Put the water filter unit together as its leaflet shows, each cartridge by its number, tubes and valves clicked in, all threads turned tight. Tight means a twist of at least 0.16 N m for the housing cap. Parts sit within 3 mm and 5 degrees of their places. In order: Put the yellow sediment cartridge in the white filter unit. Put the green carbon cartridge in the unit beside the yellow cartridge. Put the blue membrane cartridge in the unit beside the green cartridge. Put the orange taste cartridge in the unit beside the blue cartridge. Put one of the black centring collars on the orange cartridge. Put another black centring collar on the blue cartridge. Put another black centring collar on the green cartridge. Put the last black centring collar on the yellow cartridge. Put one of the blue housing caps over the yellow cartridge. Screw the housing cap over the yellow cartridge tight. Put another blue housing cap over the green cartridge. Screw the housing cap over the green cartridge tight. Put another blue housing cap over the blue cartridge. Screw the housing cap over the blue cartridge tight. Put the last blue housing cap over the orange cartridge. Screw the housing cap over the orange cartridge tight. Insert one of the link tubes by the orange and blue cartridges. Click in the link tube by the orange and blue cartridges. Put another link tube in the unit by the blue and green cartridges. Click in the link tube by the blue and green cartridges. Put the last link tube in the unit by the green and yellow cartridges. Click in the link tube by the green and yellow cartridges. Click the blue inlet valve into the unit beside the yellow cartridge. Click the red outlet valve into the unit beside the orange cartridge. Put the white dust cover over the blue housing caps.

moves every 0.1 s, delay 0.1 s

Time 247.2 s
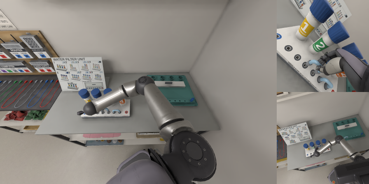C551 R434645330500600500497500600007t512530605i520549605m505550605r492536547e505576322 E469552

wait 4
R501499498
hold
hold
hold
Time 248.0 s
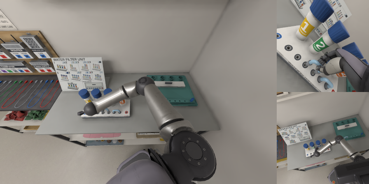C551 R435645330500600500497500600007t512530605i520549605m505550605r492536547e506576322 E469552

R500500499
R500502499501501501500
R500503498501502501500
R499505497501502501500
R499505497
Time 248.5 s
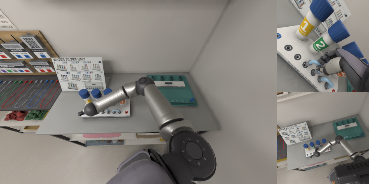C551 R435646329499600501497499600007t512530605i520549605m505550605r492536547e506577322 E469552

R499505498501501500500
R500505498
R500506499
R500506499t503512496
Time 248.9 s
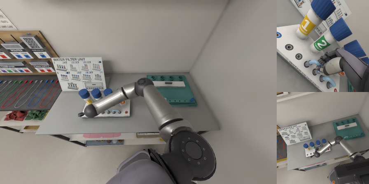C551 R434648329499600501499499600007t512530605i520549605m505550605r492536547e505578321 E469552

R500506499
R500505499
hold
hold
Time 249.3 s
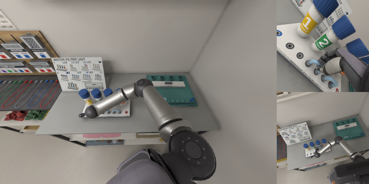C551 R435650329499600501499499600007t513530605i520550605m505550605r492536547e504579321 E469552

hold
Rt501506498i499497499m500498499
Rt499500500i500499500m500499500
Rt500498500i500502500m500502500
Rt500497500i500503500m500503500
Rt500497500i500504500m500504500
hold
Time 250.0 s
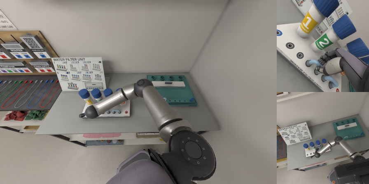C551 R434650329499600502499498600011t513528605i520551605m506551605r492536547e504579321 E469552

R500500499t500498500i500501500m500501500r500499502
Rr500499504
R500498499r500499504
R500496499r500499505
